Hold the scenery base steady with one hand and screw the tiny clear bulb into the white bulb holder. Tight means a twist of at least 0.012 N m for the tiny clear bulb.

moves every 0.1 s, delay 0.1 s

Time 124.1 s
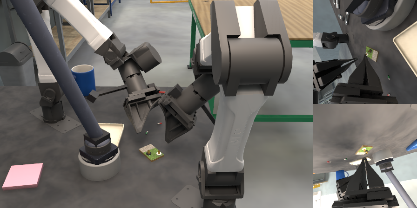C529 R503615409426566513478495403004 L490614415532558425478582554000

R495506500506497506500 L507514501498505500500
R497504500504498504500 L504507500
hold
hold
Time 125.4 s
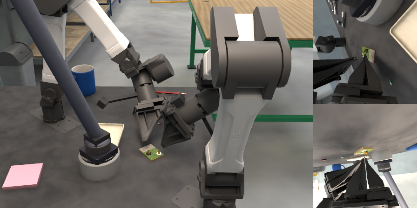C529 R500617409420558515481499402004 L492619416527556422482583553000

R494504498497500504500 L496511500498501500500
R495505498498500503500 L496511500
R497504499 L498510501499500501500
R498503499 L499508501
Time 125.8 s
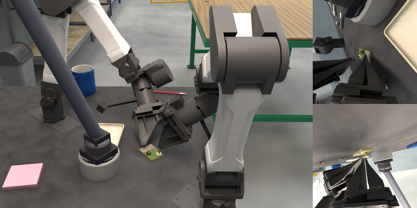C529 R499619409418555514481496402004 L491623416526555421482584552000

L499508501
L496513505504499502500
L493520509508498504500
L491527512511497506500
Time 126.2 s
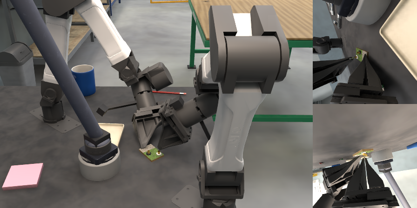C529 R499619409418555514481496402004 L491625416526556421482583553000

L488534514514496507500
L488535515514496508500
L488535516
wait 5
R499502498
R499503498
R499504499
R500505499
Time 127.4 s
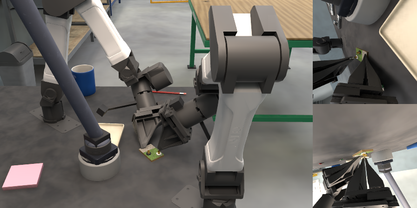C529 R499620409418555514481496402004 L491625416526556421482583553000

R499506499
R499506499
hold
hold
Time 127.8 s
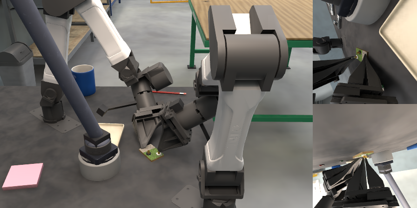C529 R499621409418555514480495402004 L491625416526556421482583553000

hold
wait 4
R499504500500500500516
hold
hold
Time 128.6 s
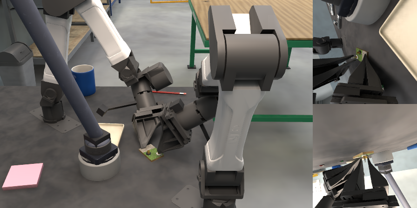C529 R498621409418555514481496402020 L491625416526556421482583553000

R500502500
hold
R499502499499499500500
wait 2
R501497501502497497500
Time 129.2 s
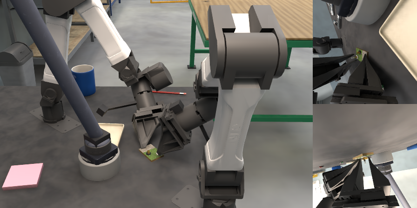C529 R498622409418555513481495402020 L491625416526556421482583553000

R502494501503493494500
R503490502504490490500
R504488503505487487500
R504490502506483485500
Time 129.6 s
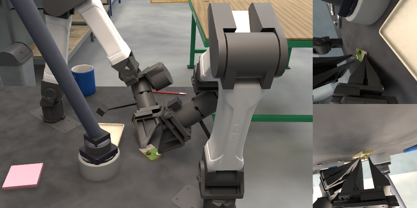C529 R499619409422562507491499400020 L491625416526556421482583553000

R504492501506481483500
R502496500505480483500
R501498501506480484500
R501499501506479485500
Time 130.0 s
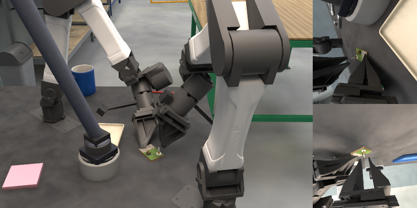C529 R500617409438578494518506402020 L491625416526556421482583553000

R501499501506478485500
R500500501505478485500
R500500501505478486500
R500500502505479487500
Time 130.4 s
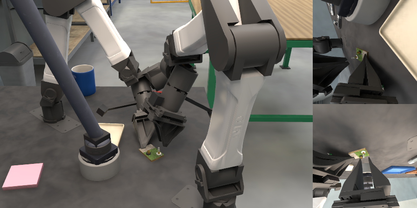C529 R500617409458589484548506412020 L491625416526556421482583553000

R500499502505480489500
R500499501504482490500
R500499500503486492500
R500500500502489494500
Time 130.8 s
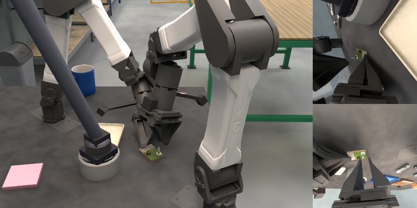C529 R500616409476595481569503428020 L491625416526556421482583553000

R500500501501492496500
hold
hold
hold
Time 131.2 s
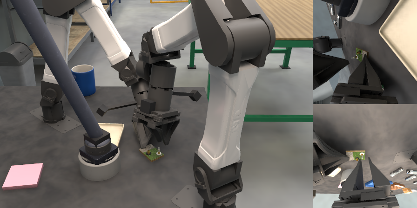C529 R500617409482596480575500434020 L491625416526556421482583553000

R500500501501499499500
hold
R500500500
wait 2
R499501500501500500496
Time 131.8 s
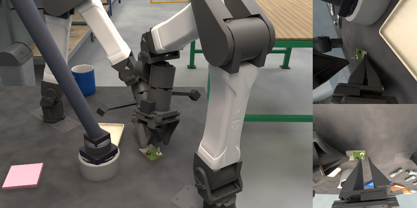C529 R500617409483596480575500434020 L491625416526556421482583553000

R497502499
R495503498502500501500
R494504498502500502500
R494506498502500502500
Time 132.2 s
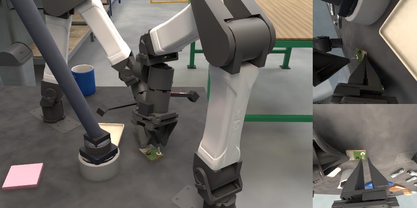C529 R498618409481597482575503434016 L491625416526556421482583553000

R496508499
R498508499
R499507499500501501500
R499506498
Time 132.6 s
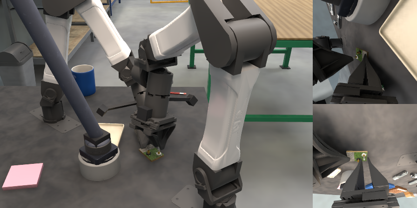C529 R497620409480597484575505434016 L491625416526556421482583553000

R498505498
R499504499
hold
hold
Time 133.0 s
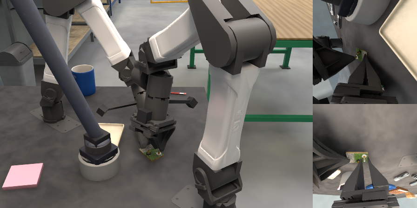C529 R497621409480597484575505434016 L491625416526556421482583553000

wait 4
R499501499499513501490
R499501499499528501500
R498500499498541501500
R500501498498549502497
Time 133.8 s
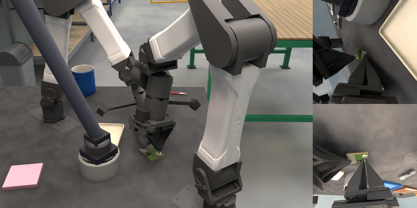C529 R497621409476596489557505418004 L491625416526556421482583553000

R499501498498552502500
R500501498498553502500
R500501498497552502507
R500501498498553502500
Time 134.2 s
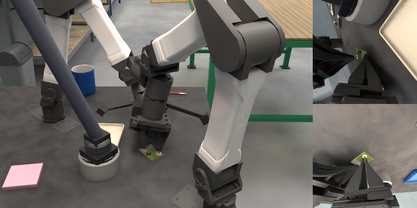C529 R497621409472596507488503401004 L491625416526556421482583553000

R501502498498554502500
R501502498498553502500
R501502497497553502500
R502502497497553501500
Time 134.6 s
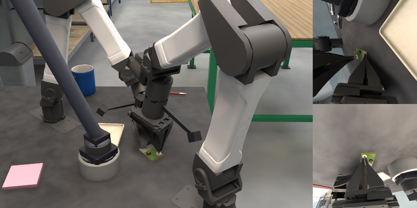C529 R496621409480595523424500435004 L491625416526556421482583553000

R502502497497553501500
R502502497497552501500
R502502497497553501500
R501502496497551501500
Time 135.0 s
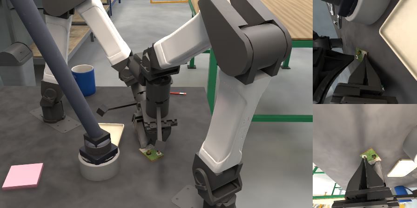C529 R496621410497595530400496503004 L491625416526556421482583553000

R501502496497546501500
R501501496497536500500
R501501496497522500500
hold
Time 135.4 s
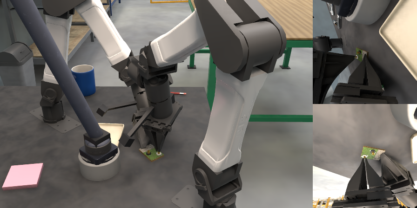C529 R497621410512596526418494558004 L491625416526556421482583553000

hold
R500501496498486499512
R501501496499472498500
R500500496500459498500
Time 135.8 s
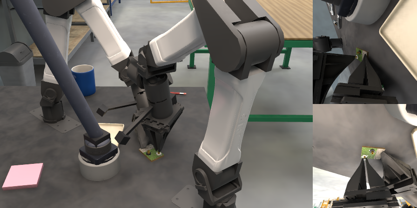C529 R497621410510596526414495550016 L491625416526556421482583553000

R500499497501451498500
R499499498501446499500
R500499500501446499500
R499500499502446499500
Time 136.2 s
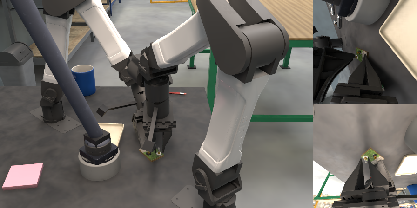C529 R497621409494596528401498486016 L491625416526556421482583553000

R500500500502445499500
R500500499501446499500
R500499500501446499500
R500499500502445498500
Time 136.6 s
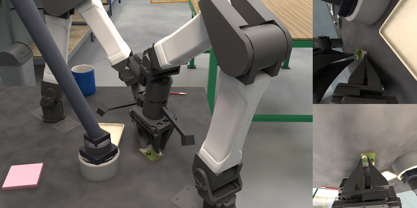C529 R497621409477595519438500421016 L491625416526556421482583553000

R500499501502446498500
R500500500501446498500
R499500500501447499500
R500499500501447499500
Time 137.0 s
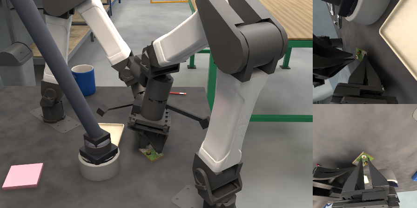C529 R497621409472596501510503401016 L491625416526556421482583553000

R500499501502448499500
R500499501502453499500
R500499501501462499500
R500499501500477499500
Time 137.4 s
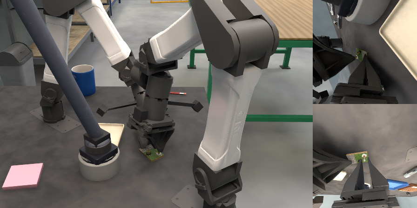C529 R497621409478596485570505429016 L491625416526556421482583553000

hold
R500500501
hold
R501500501501503499490
